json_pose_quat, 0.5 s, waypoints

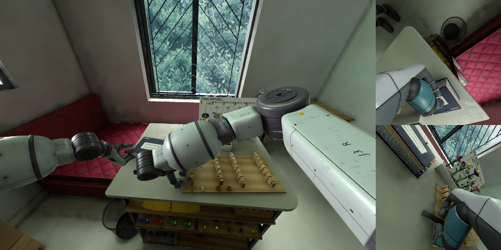R 620 20 20, -14 -41 -90, 93 -37 2, 10, tips 24 36 133, 26 80 135, 8 54 93. L 771 319 92, 94 -25 -25, 30 19 94, 0, tips 21 -43 153, 24 -73 155, 9 -54 93. Base. Head 0 32. Camera 242 0 575, 85 0 -53, 0 -100 0
{"right": {"position": [0.620, 0.020, 0.020], "rotation": [0.132, 0.809, 0.545, -0.176], "gripper": 0.010, "thumb": [0.024, 0.036, 0.133], "index": [0.026, 0.080, 0.135], "middle": [0.008, 0.054, 0.093]}, "left": {"position": [0.771, 0.319, 0.092], "rotation": [0.529, 0.558, 0.560, 0.308], "gripper": 0.000, "thumb": [0.021, -0.043, 0.153], "index": [0.024, -0.073, 0.155], "middle": [0.009, -0.054, 0.093]}, "base": [0.000, 0.000, 0.000], "head": [-0.001, 0.559]}

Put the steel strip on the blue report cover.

{"right": {"position": [0.620, 0.019, 0.019], "gripper": 0.003, "thumb": [0.024, 0.042, 0.133], "index": [0.027, 0.075, 0.135]}, "left": {"thumb": [0.022, -0.043, 0.153], "middle": [0.008, -0.054, 0.093]}, "head": [-0.002, 0.562]}
